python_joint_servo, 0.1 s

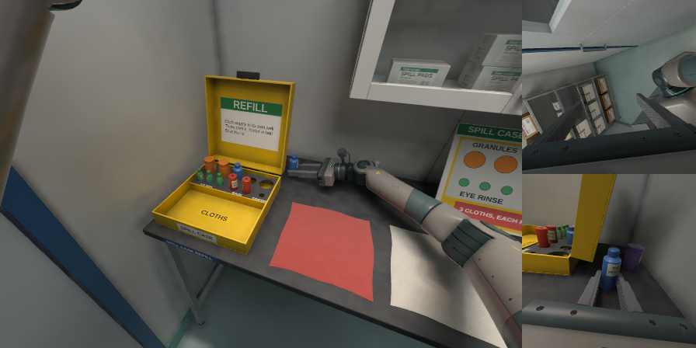R joints 60 38 -63 65 -44 41 -76, 830 -158 25, 45 85 -26, 88 -47 0, 35. L joints 127 -5 5 91 10 99 74, 48 290 666, -63 24 -73, 63 -39 -67, 128. Torso joints 573. Base. Head -2 36. Camera 143 -4 514, 81 -3 -59, -4 -100 0
right.servo_j([1.056, 0.656, -1.098, 1.135, -0.774, 0.712, -1.334])
right.gripper.move(0.035)
left.servo_j([2.225, -0.090, 0.080, 1.596, 0.176, 1.735, 1.284])
left.gripper.move(0.128)
torso.move(0.573)
base.move(0.000, 0.000, 0.000)
head.move(-0.036, 0.629)

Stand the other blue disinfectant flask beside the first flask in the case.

right.servo_j([1.044, 0.678, -1.085, 1.145, -0.766, 0.727, -1.345])
right.gripper.move(0.031)
